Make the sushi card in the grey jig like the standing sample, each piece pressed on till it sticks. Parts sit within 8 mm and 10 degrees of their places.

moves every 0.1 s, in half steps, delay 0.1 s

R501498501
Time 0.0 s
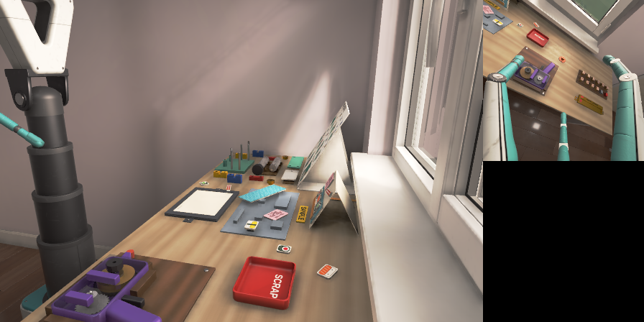C515 R408528362576561477474496404175t500404700i583548700m417548700e276509417

R512496517t500506500i495497500m505497500
R531496540t500512500i490494500m510494500
R557494574t500512500i490494500m510494500
R579492603t500511500i491495500m509495500e556546492
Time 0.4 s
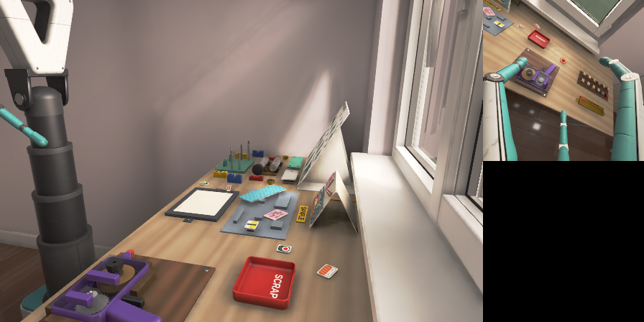C515 R411528366576561477474496404160t500414700i575543700m425543700e277510417

R581490604t500511500i490495500m510495500e565550492
R567490587t500511500i491495500m509495500e561544493
R542492555t500511500i491495500m509495500
R520496529t500511500i491494500m509494500
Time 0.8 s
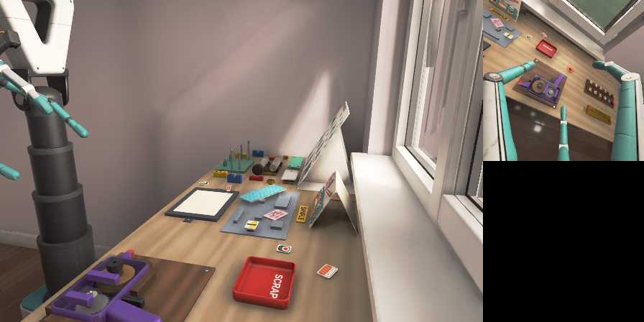C515 R424527382576561476473495404132t500428700i563537700m437537700e288518416

Rt500511500i491494500m509494500
Rt500511500i490494500m510494500
Rt500511500i490495500m510495500
Rt500511500i490495500m510495500
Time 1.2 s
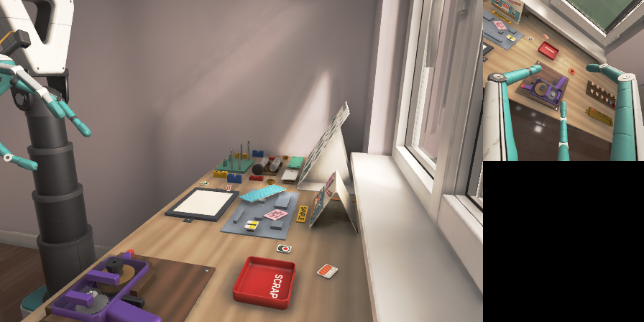C515 R425527384576561477474496404103t500443700i551529700m449529700e290520415

Rt500511500i490494500m510494500
Rt500502500i497498500m503498500
R502498504t500507499i491495499m509495499
Rt500502500i497498500m503498500
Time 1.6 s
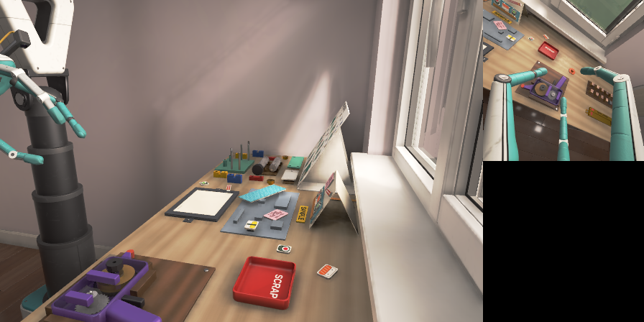C515 R425527384576561477474496404082t500453700i541524700m459524700e290519415

Rt500505499i495497499m505497499
Rt500499500i501501500m499501500
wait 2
Ri501500500 B501501500
B504510500
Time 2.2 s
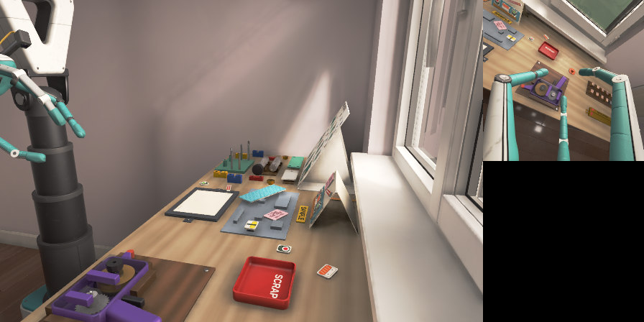C515 R425527384576561477474496404074t500457699i537522699m463522699e290520415

B509524500
B514539500
B517547500
B517548500
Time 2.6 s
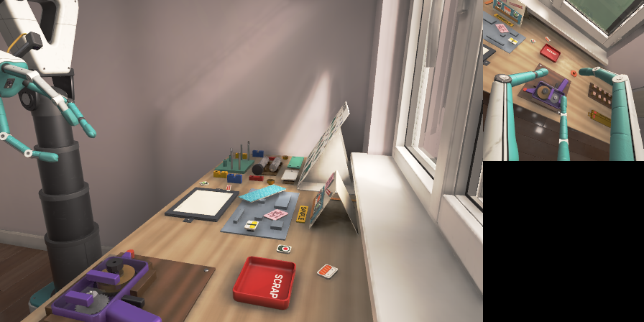C515 R431527389576561477474497404074t500456699i538522699m462522699e298520422

B514540500
B510525500
B504508500
hold
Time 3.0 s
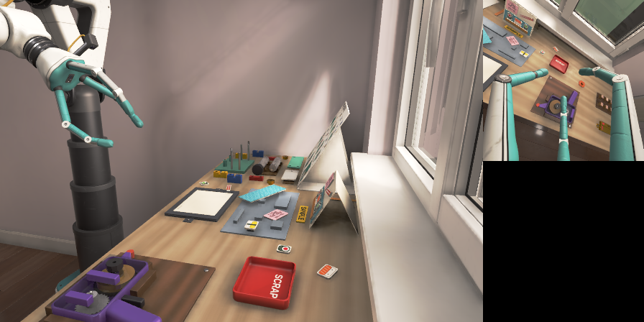C515 R445526408575561476474495404074t500456699i538522699m462522699e310520436

hold
hold
hold
hold
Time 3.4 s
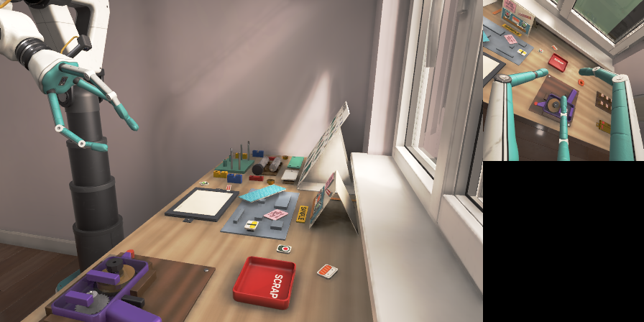C515 R443527403576561477474496404074t500456699i538522699m462522699e308519435

hold
hold
hold
hold
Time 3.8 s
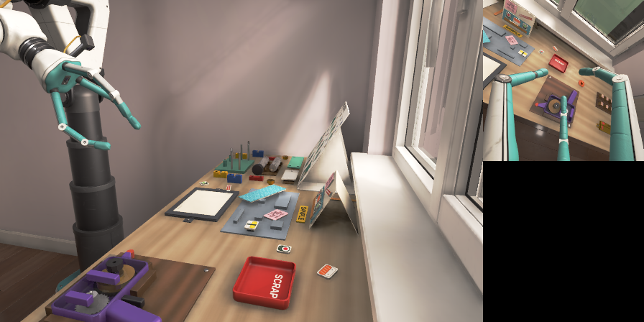C515 R444527405576561477474496404074t500456699i538522699m462522699e309520436

hold
hold
hold
R502498504
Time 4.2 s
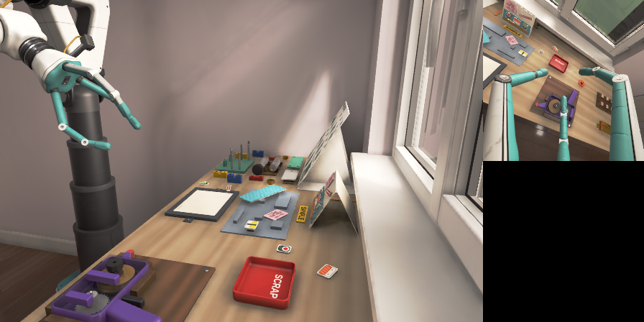C515 R444527405576561477474496404074t500456699i538522699m462522699e309520436

R506496508503500497500
R513492518510500493500e500500500
R521488530519500488500e500500500
R530484541529502483500e503502500
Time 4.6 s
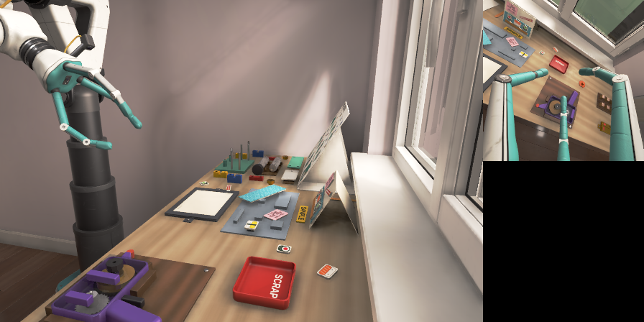C515 R445526406577560478474498404074t500456699i538522699m462522699e309520436

R539476552537502477500e506504503
R546468565547502473500e507506504
R551460572558504469500e510508504
R554450577569504466500e513510504
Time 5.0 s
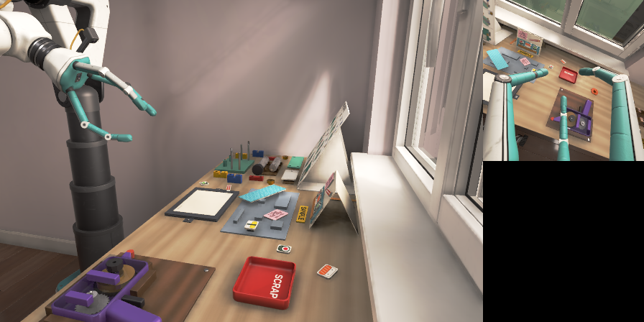C515 R451523414583554489474521406074t500456699i538522699m462522699e311521436

R555440578581506463500e514512505
R554428580592506462500e514512505
R553416576603506462500e519512506
R549408565615506464500e520514508
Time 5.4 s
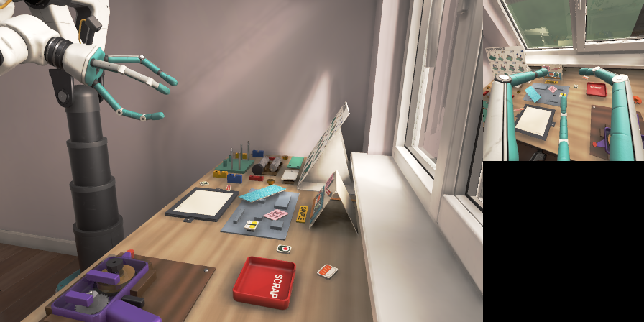C515 R461512429593536507480565427074t500456699i538522699m462522699e314524437

R546404551626506467500e523514508
R542404531636504471500e526516507
R540410510646504474500e527516509
R541424488655502477500e530518512
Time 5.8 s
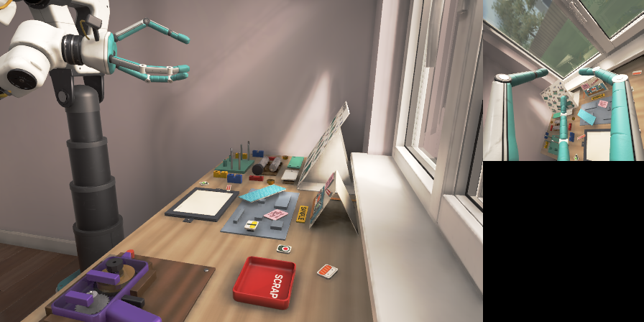C515 R470494439598506519495600491074t500456699i538522699m462522699e319526438

R541444467663502482500e533520514
R545472449671502486500e536522517
R550504437677500492500e540522521
R558542434680500497500e545524525
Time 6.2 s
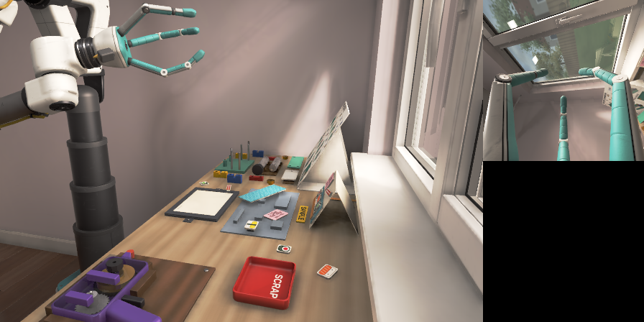C515 R477482433597479510506564577075t500456699i538522699m462522699e325529438

R567576445681500501500e552524526
R578598474678502504500e563524520
R593596518667502505500e580524511
R605576569653500505500e603524503
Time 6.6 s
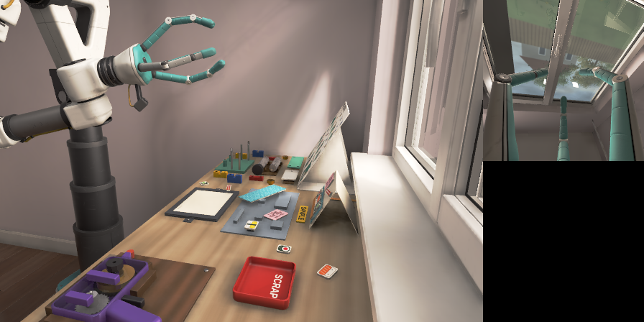C515 R488492422597481486506462592075t500456699i538522699m462522699e334533442

R609552615637500505500e622518495
R606532644625498506500e634510488
R591512652616498510500e638498478
R572494640608496513500e636486462
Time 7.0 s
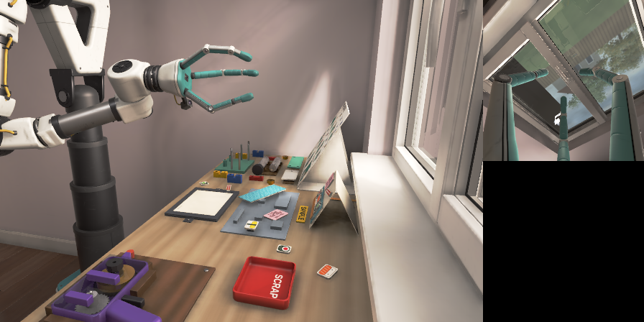C515 R507505437597500477507405530075t500456699i538522699m462522699e354537444

R553482622597494519500e630472448
R535480609586490525500e622460436
R522490602572486534500e612450432
R514510594557480539500e596446431
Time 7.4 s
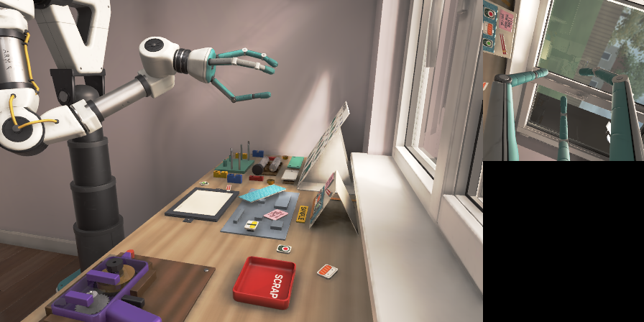C515 R519505460597520486515406470075t500456699i538522699m462522699e377534438

R510530583538476541500e575446433
R507544569527472539500e556450437
R504550555520470537500e542452440
R499550545517470535500e532456445
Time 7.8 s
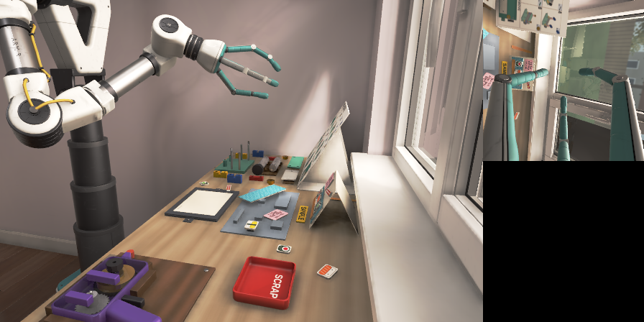C515 R521510476590542506540423450075t500456699i538522699m462522699e391526427

R494544538515472531500e526456448
R490540534514474529500e522458452
R486534530512476528500e519460455
R484528526512480525500e518462460
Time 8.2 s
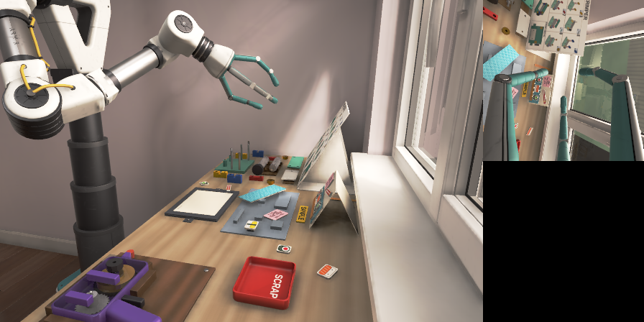C515 R520520484578557525561438451075t500456699i538522699m462522699e396518419

R484522523514482524500e516464463
R482518519512484522500e511468467
R482512516511486518500e510470471
R484508515509488517500e507472474
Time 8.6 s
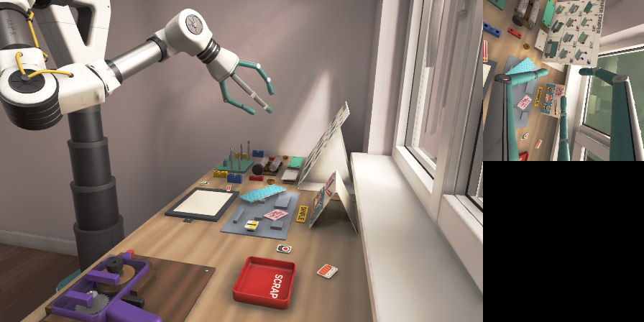C515 R516525488566565538575451454075t500456699i538522699m462522699e399513413

R485506513509490514500e506476479
R486504512508492512500e505480483
R488504508505494510500e502486486
R490500507503496506500e502488489
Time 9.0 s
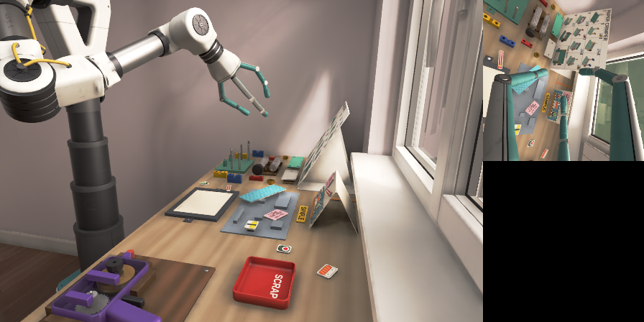C515 R513527491557568546581461457075t500456699i538522699m462522699e401509409

R493498505502498504500
hold
hold
hold
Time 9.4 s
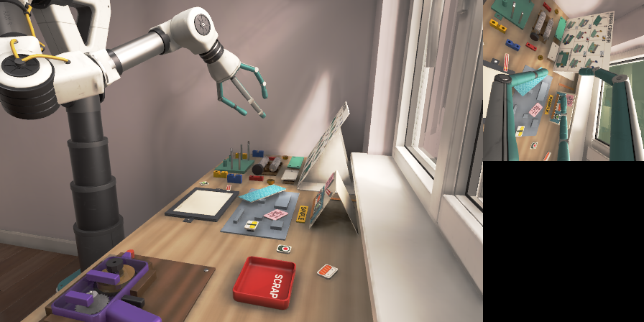C515 R512527491554569548583464458075t500456699i538522699m462522699e401507408

hold
hold
R499498504
R497498506
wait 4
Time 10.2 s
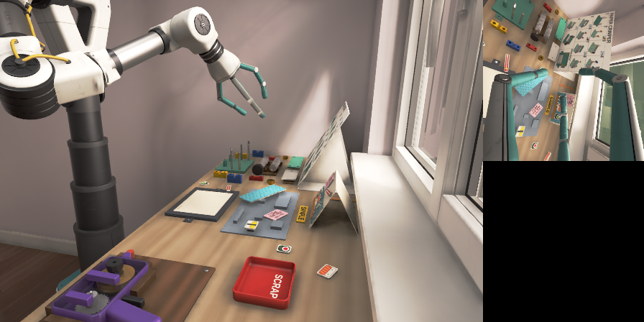C515 R511527492554569548583464458075t500456699i538522699m462522699e401507408

R500504503e496512502
R500516503e496528507
R500534503e495548512
R499548501e492560512
R499558501e492566512
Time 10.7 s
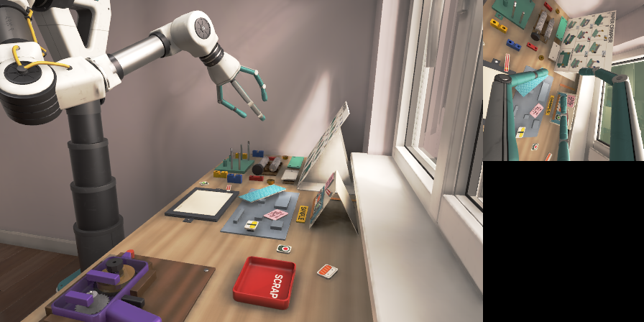C515 R511530492554569548583464458075t500456699i538522699m462522699e401511410

R499558501e492566509
R499554504e496564507
R500550503e497562506
R499550504e499560504
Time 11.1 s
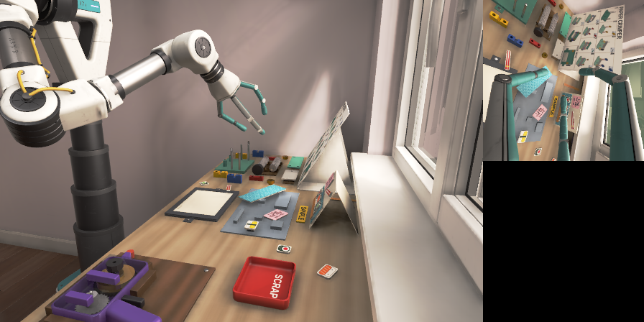C515 R511540491554569548583464458075t500456699i538522699m462522699e400523412

R499550501e499560504
R497550503e499560504
R497552503e499562504
R499554504e499562504
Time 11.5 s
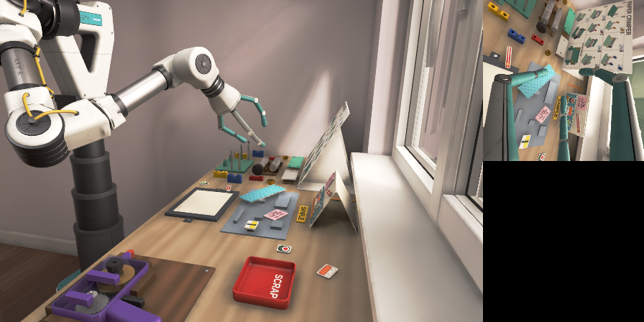C515 R511550491554569548583464458075t500456699i538522699m462522699e400533413

R500552503e499562504
R500548503e500560506
R500544503e502560504
R499538501e504560504
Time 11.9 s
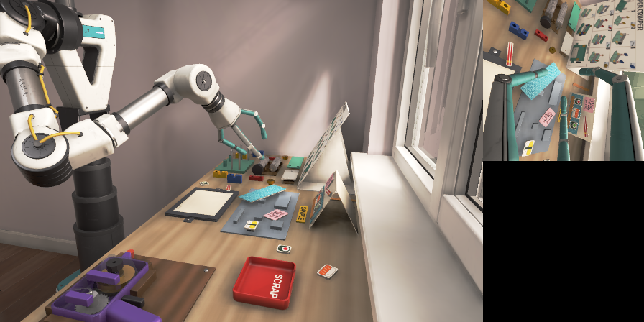C515 R511559492554569548583464458075t500456699i538522699m462522699e400544414

R499530501e507554504
R499514501e504536504
Re502516504
hold
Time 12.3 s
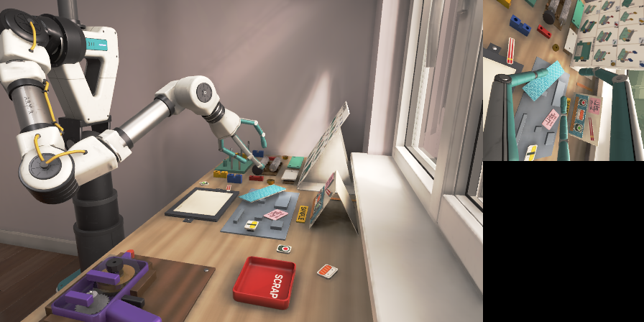C515 R511565491554569548583464458075t500456699i538522699m462522699e401554415

hold
hold
hold
R511512515500498500500
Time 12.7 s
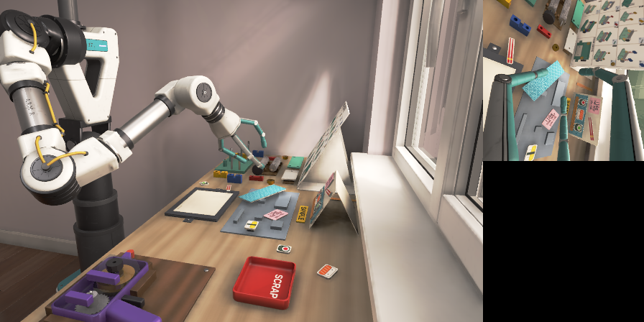C515 R511565491554569548583464458075t500456699i538522699m462522699e401554416

R522530526500496500500
R529568530
R525596526499498501500
R515598516
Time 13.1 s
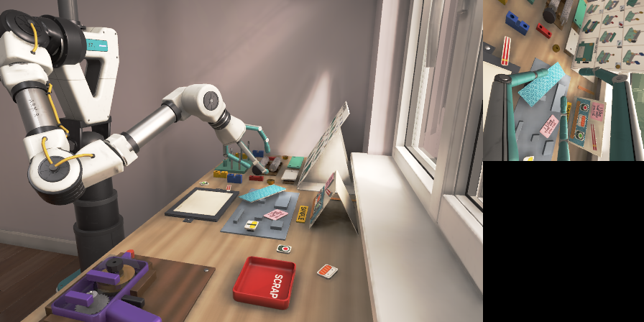C515 R515572495553569549584464459075t500456699i538522699m462522699e403555418

R506576511
R502542504499500499500
hold
R499504501
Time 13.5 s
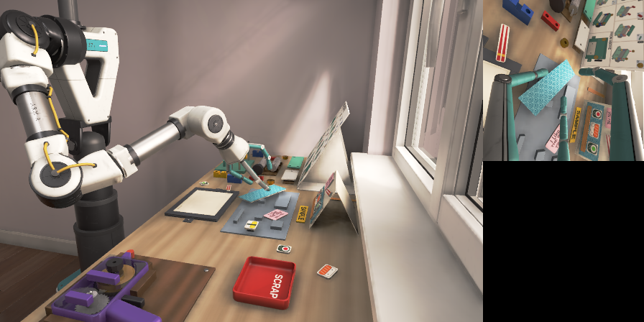C515 R517584497553570549584464460075t500456699i538522699m462522699e400559422

hold
hold
R500512503
R503522503
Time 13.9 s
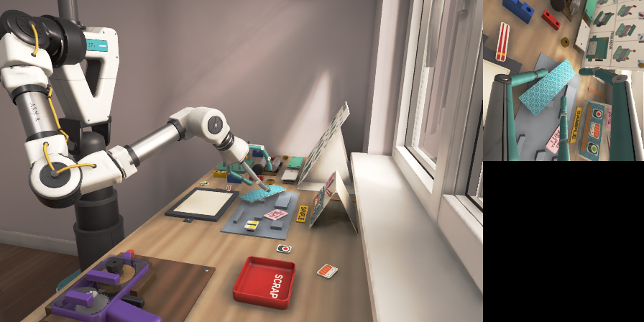C515 R517585496553570548584464460075t500456699i538522699m462522699e400559422

R503530506
R503526506
R500518506
hold
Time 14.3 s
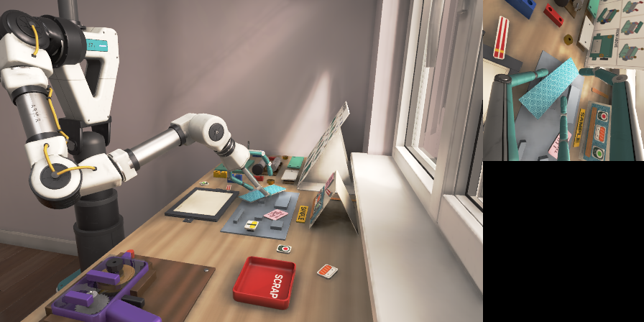C515 R517590497553570548584464460075t500456699i538522699m462522699e399560423

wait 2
Rt500503500i498499500m502498500
Rt500508500i493496500m507496500
R499500501t500512500i490494500m510494500
Rt500501500i495498500m504497500
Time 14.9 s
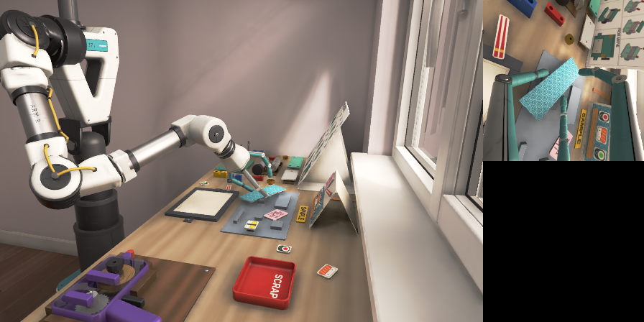C515 R517590497553570548584464460072t500457699i537521699m463521699e399561424

R503498500t500504499i498499499m502499499
Rt500508498i494497498m506496498
R501498501500500500500t500512498i491494498m510494498
hold
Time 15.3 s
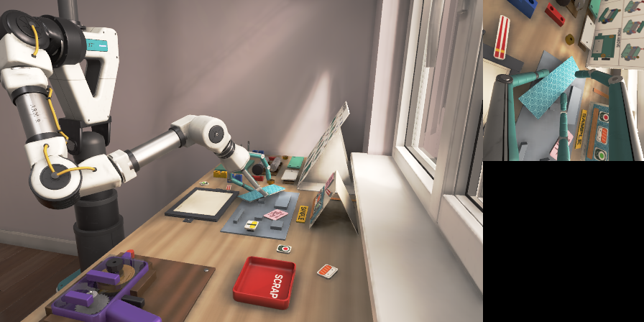C515 R517591497552570549584464460058t500459699i528516698m472517698e399561424

R503498500i496498499
hold
R503500500
hold
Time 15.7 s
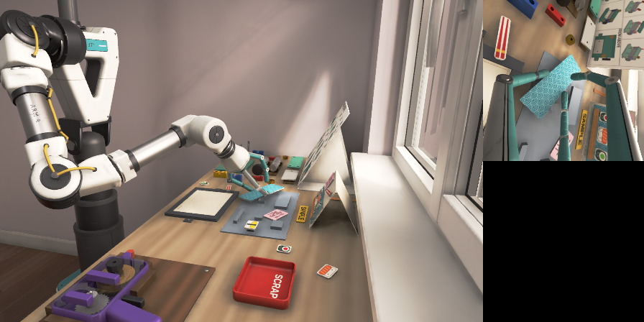C515 R517591497552570549585465460050t500460699i520512697m476517698e399561424

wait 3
R501492499
R501480499
R503458500
R501442501t500514498i494497499m509492497
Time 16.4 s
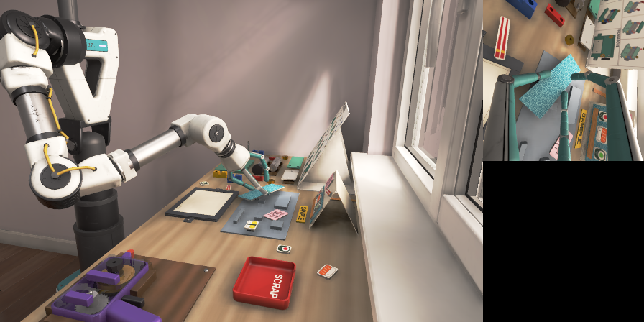C515 R517589497552570549584465460046t500464699i520512697m476517698e399560424

R499452504
hold
Ri499499500
R499498501
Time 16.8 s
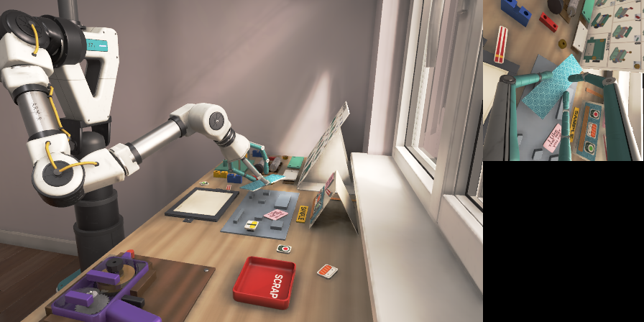C515 R517582497553570549584464460041t500467699i515509696m478520698e401559423

R499498501
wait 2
R473492494500492500500
R443484485500484500500
R404482474500474500500
R377484468500466500500
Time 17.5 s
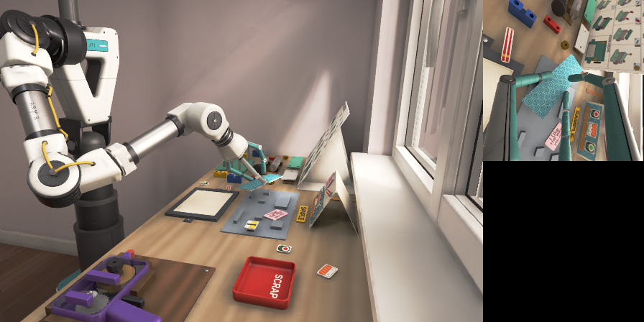C515 R513581496551570550586464463041t500467699i515509696m478520698e399558420

R361492464500460500500
R354500463500458500500
R357512463500458500500
R361522464500460500500
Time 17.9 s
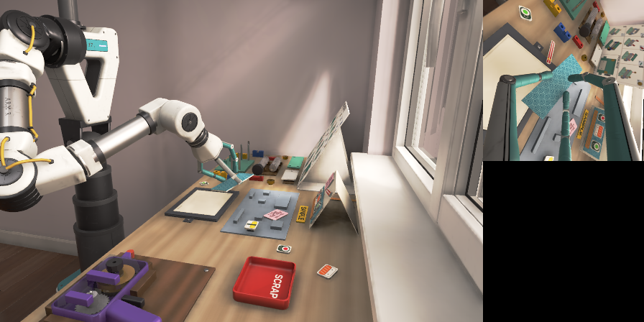C515 R490580490539570560591464482041t500467699i515509696m478520698e384553405

R389526473499468501500
R421524482500476503500
R457518493
hold
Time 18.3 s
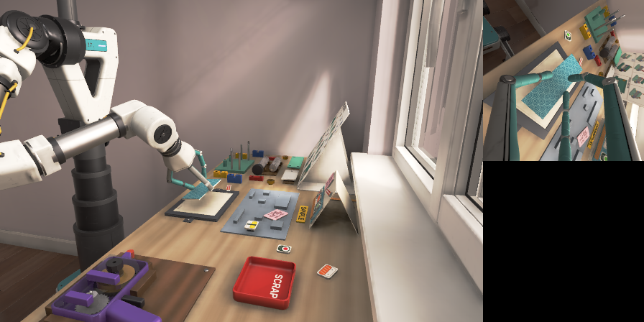C515 R469584485527570566593464500041t500467699i515509696m478520698e370545395

R493502502500498500500
hold
hold
R501508501
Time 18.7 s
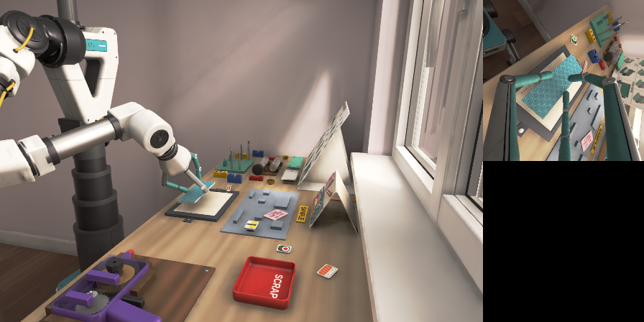C515 R466585485525570567593464503041t500467699i515509696m478520698e368545394

R501520501
R499528501
R499530501499502499500
R499528501
